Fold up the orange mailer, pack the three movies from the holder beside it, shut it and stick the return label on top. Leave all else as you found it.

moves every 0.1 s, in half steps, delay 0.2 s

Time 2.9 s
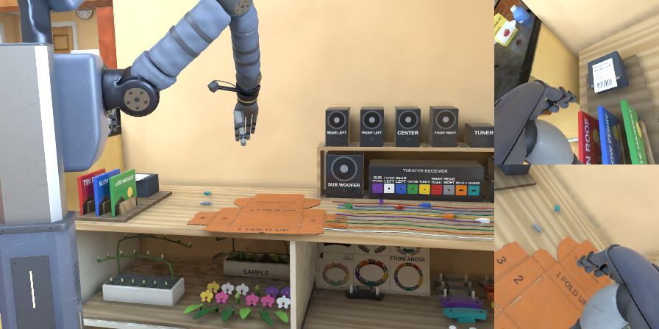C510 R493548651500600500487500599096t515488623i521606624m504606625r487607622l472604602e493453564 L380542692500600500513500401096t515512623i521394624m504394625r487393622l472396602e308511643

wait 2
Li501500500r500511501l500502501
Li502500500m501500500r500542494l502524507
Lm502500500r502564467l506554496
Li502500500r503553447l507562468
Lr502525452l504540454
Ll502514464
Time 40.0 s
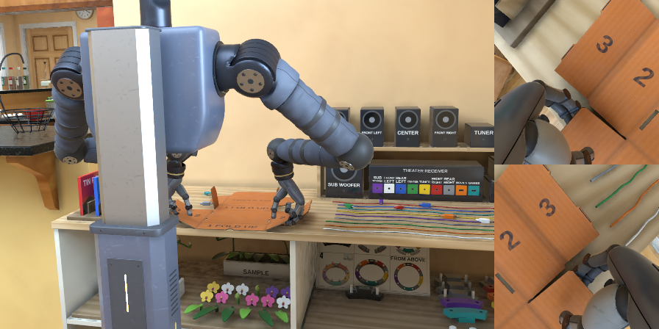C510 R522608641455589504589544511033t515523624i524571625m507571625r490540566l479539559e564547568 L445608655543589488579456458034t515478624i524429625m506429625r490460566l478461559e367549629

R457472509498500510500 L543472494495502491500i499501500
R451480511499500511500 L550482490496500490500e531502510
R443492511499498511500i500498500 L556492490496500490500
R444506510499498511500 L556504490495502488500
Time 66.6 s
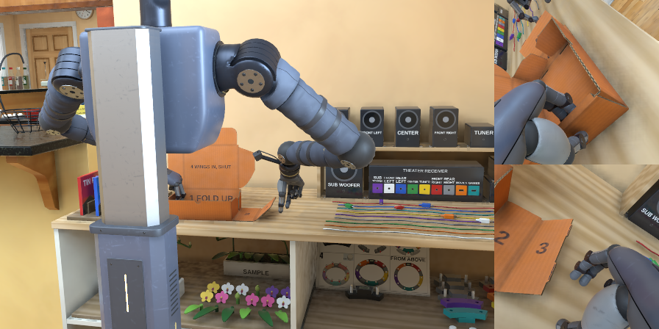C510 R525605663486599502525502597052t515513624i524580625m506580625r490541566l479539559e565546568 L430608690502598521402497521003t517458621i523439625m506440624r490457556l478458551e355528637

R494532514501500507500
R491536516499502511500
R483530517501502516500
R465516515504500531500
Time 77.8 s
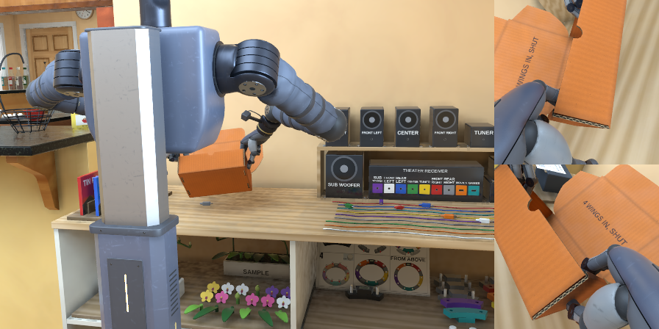C510 R497575687485599493446498584012t514539621i523559624m509573627r490543555l478542550e554533600 L435578686502600496417499444061t515492624i520421625m505411625r490459566l478461560e346509639

R508540479533512498500t509515494i500502501 L460544485529494506500t500501500i500503500m497504500
R504546478534510499500t510516494i501503501 L458546483534496505500t501495499i499511501m496512501r500500498l501500499
R503546479534510499500t511517493 L460546485534496505500t502484496i498519500m496520501r500500497l501500497
R504546480531510499500t511518492 L464546487532496503500t503472492i497526499m496527500
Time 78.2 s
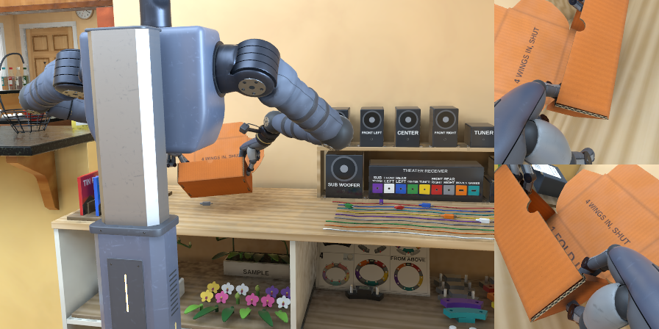C510 R495581684485598510448483583014t513538621i523561624m507572627r490543555l478542550e557539591 L431584685500599512418507443062t515479624i525408625m511395624r490459566l478461560e342513634

R502546482531510499500t512519492 L464546487531496505500r500500497l501500497
R507546483531510499500t512520491 L461548486531496505500t501488496r500500497l501500497
R508546485530510500500 L461548489530494503500t500498500r500500497
R512544487527510500500t513520491m499466481 L462548491528494504500t499502501r500500497l500500498
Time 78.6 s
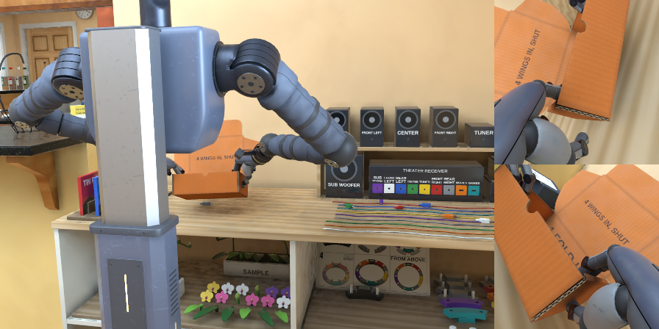C510 R491591680484593533449464578015t513538621i524563625m507572627r490543555l478542550e557549580 L428592682500594535417520448034t517457618i525414625m511401625r490460563l479461557e337522626

R515542490524510500500t513521490 L464546492524494506500r500500497l500500498
R519540494518512500500 L469542495517494504500t500501500l500499498
R523536498511512498500t515522490 L472538498511494503500r500499497l500499498
R525530501507510499500 L474536501507494505500e501516486
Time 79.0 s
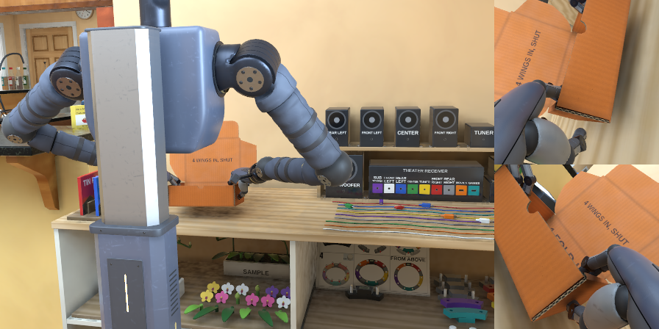C510 R488599676482585550450449569015t513538621i524563625m506573627r490543555l478542550e551559570 L425600679500585552417529453032t517456618i525415625m511403625r490460560l479461554e336532617

R525526504t516523489 L474534501l500499499e502512490
R525522504 L474530504r499499499e501512489
R524518506t517523489 L474526504503494503500l500499499e499510490
R524514506t517524489 L476522503r499499499l500499499
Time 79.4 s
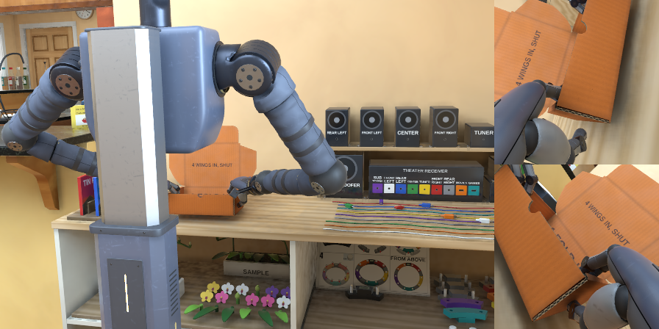C510 R487606675483582555449445567014t513539621i524563625m506573627r490543555l478542550e548562566 L425606679500582557416531455032t517456618i525415625m511403625r490459557l479460552e337537615

R524514506501512501500t518524488 L477520504r500498499
hold
R524506506t519525487
Rm500465481
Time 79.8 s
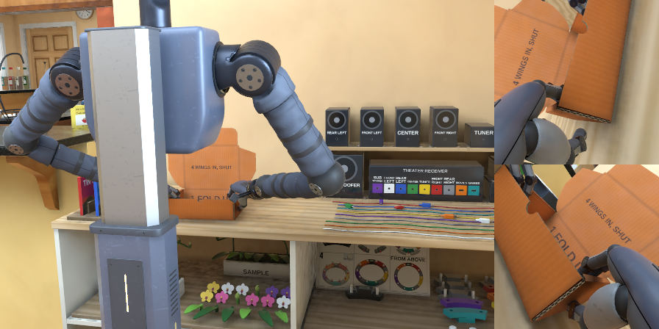C510 R487609675483582555449445566015t513539621i524563625m506573627r490543555l478542550e547563566 L424609679500582558416532455032t517456618i525415625m511403625r490458556l478458551e338539614

hold
Rt520526486
Lm496518499
hold
Rt519526486
hold
Rt519526485
hold
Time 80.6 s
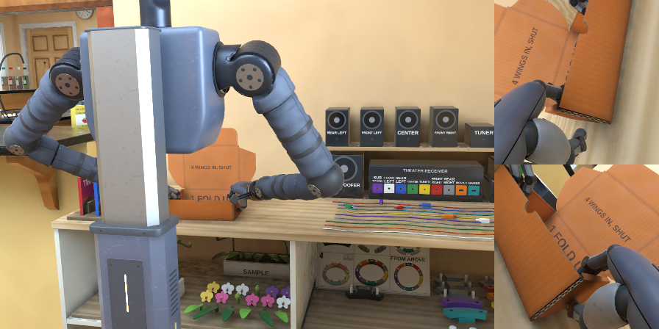C510 R487609675483581556450444566014t514540621i524563625m508574627r490543555l478542550e546564566 L424610679500582558417532455031t517456618i525416625m510403625r490457556l478458551e338539614

Rt520526485
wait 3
Rt520526484
hold
hold
Rm498464481
hold
hold
Rt520519487i500505500m497468483r500499500l500499501 L480508502t500501500i498516498m497518499
Rt521505494i500514501m495476487r500499503l500498504 L481508503t499510503i498512499m497517499r500502502l501501503
Rt521498496i500514500m494477487r500497505l501498506 L484508503t498525506i499505500m497514500r500501504
R518502505t518493498i500510500m491478488r500499507l501499504 L486508505t498531506i499500500m497512500r500502509l500501506
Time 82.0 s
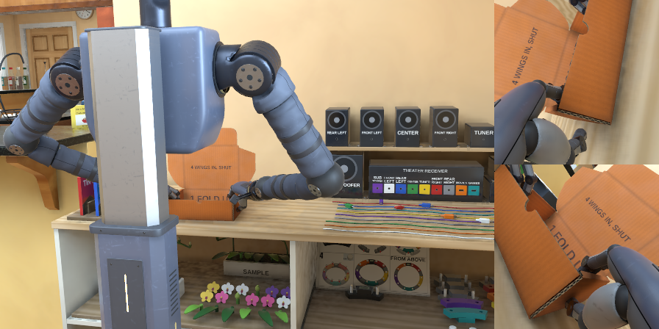C510 R488609675484581556450444566015t518540621i524566625m511575626r490542555l478542551e546564566 L424610679500582558417532455030t517456618i524417625m510405625r490457556l478458551e338539614

R519502507t519491499m493480490l500500502 L487506506t499525504m497514500l500501504
Rt519491500m494482491r500500503l500500502 L487504506m496519499r500501505
R519500507t518490501m496484492r500500502 L488504505t500505500i499506500m496524499r500500502l500500502
Rt516491501m497485493r500500502 L487504506500494503500i499507500m495527498r500501501l500500502
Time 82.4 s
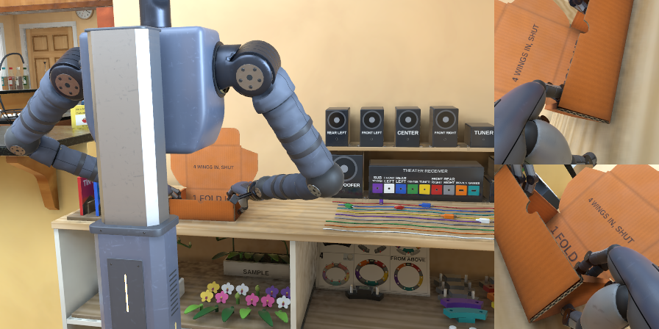C510 R488609676484582555450445567032t519528621i524578625m505572624r490541562l478540556e546564566 L425609679500582558417532455065t515487624i524412625m511400625r490459564l478460556e339540615

Rt515491501m497487494r500500502l500500502 L486506505i499508500m495530497
Rt513494500m498489494r500500502 Li499509500m495532496
Rt509496500m498490495r500500502 L483506505m495534495l501500501
Rt507498500i500501500m499491495l501499501 Li498508500m495535494
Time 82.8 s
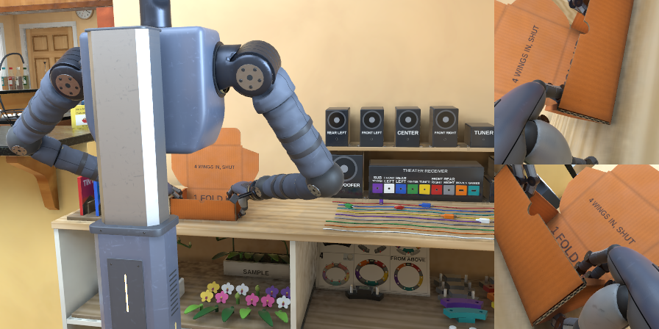C510 R488609676484582555450445567044t524515623i524578625m502571623r490540564l478540558e546564566 L427609680500582558417532455065t515489624i524414625m510403625r490460566l478460558e339540615

Rt505499500m499492496 Lm495535493l500501501
Rt503500501m499492497 Lm495535492l500501501
R522502504t501501501m499491497 Li499503499m495534491
Rt499502501 Li500501499m496534490
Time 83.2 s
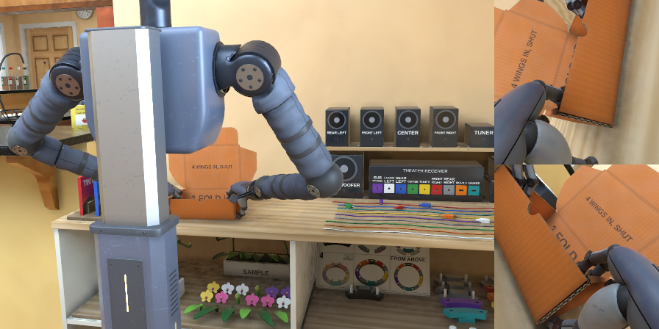C510 R487609676484582555451445567051t526512624i524579625m502576624r490540566l479539559e546564566 L427609679500582558416532455059t515489624i523420626m509410626r490460566l479461559e340540616

R522502504500504500500t498500500m500494498 L478506506500496503500t500503500i500497500m496531491
R521500505500494500500t500499499m499497499 L483506508500504503500i501494500
R519498507500486500500t501497499i500501500m499498499 L487504509500510503500t500502500i501494500
R518496508500480500500t501496500i500503500m497496499 L492502509500516503500i501496500
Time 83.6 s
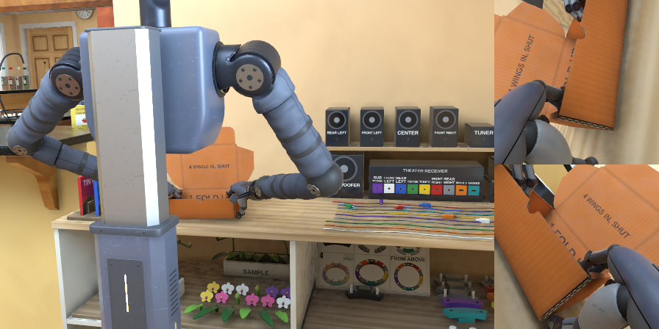C510 R487609676483582555450445566053t525513625i524579625m505582625r490540566l479539559e546564567 L427609679501582558415532457057t515490624i523420625m506417625r490460566l479461560e340540616

R518496508501476501500t501497500i500504500m497495499 L497498508501520501500m499520493
R517494507501478501500 L498498507501520501500m500514495
R514488504500484500500m497494499 L497490505500514500500i500499500m500509497
R511472501m498493499 L496476504500506500500m500504499
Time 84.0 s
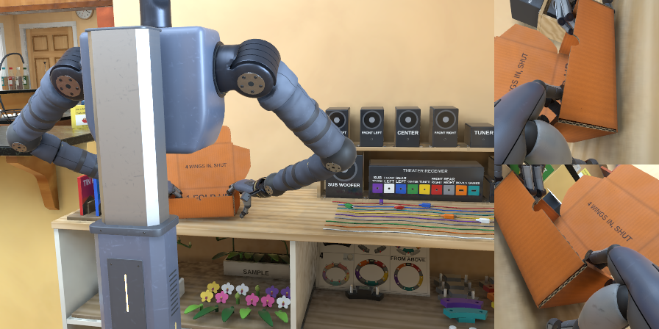C510 R488608678473582551438445556060t526509624i524582625m505587625r490540566l479539559e556550579 L429608681509582557410531470054t515492624i524415625m503430622r490460566l479461560e339537617

R510456499m498492499 L496460501m500501500
R507444499m498492499 L494448500m501499501
R507438502 L494444500m501497501
R506440500m498494498 L494444503m501497501
